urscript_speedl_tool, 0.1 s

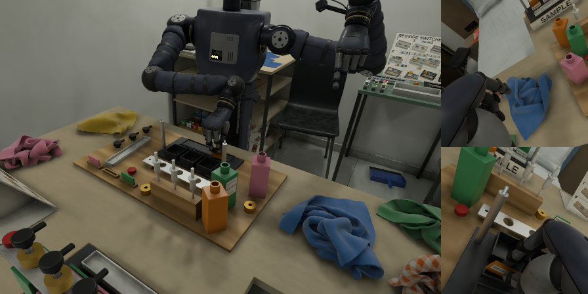R 9 490 788, 3 97 -23, -62 -16 -77, 0, tips 14 37 124, 23 51 126, 6 53 125, -10 43 56, -22 42 51. L 326 227 747, 0 100 0, 38 0 92, 72, tips 15 12 123, 15 -105 124, 6 -44 74, -10 -40 67, -21 -38 60. Base. Camera 1357, 2 52 85, 100 -3 0

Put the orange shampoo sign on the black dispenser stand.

speedl(in_tool([-0.010, -0.008, 0.004, 0.00, 0.00, 0.00]), a=5) # right
rq_move(255) # right
set_thumb([0.000, 0.000, 0.000]) # right
set_index([0.000, 0.000, 0.000]) # right
set_middle([0.000, 0.000, 0.000]) # right
set_ring([0.000, 0.000, 0.000]) # right
set_little([0.000, 0.000, 0.000]) # right
speedl(in_tool([0.000, 0.000, 0.000, 0.00, 0.00, 0.00]), a=5) # left
rq_move(63) # left
set_thumb([0.000, 0.000, 0.000]) # left
set_index([0.000, 0.000, 0.000]) # left
set_middle([0.000, 0.000, 0.000]) # left
set_ring([0.000, 0.000, 0.000]) # left
set_little([0.000, 0.000, 0.000]) # left
set_base([0.000, 0.000, 0.00])
